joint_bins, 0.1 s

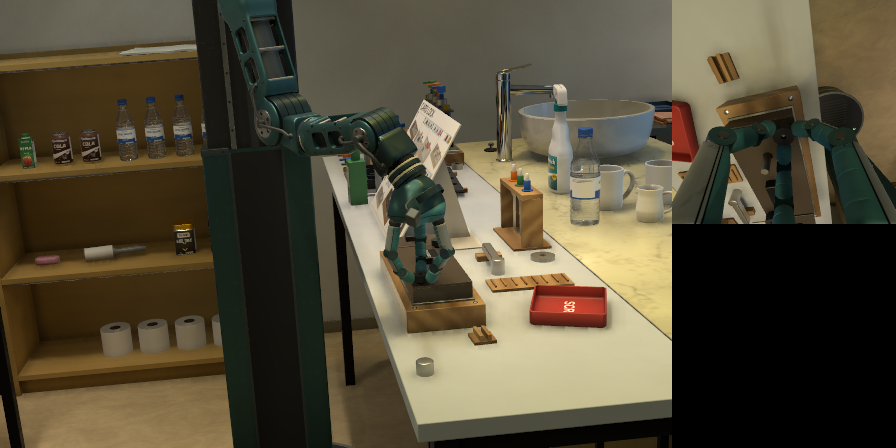R joints -34 14 84 11 -60 164, 439 263 909, -1 1 -100, -68 -74 0, 22, tips 0 -20 152, 16 9 152, -16 9 152. Torso joints 828. Base. Camera 1803 53 1373, -96 6 -26, 7 99 -7

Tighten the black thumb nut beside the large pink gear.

133 130 126 148 120 96 41 128 127 128 129 129 128 127 129 128 128 128 128 128
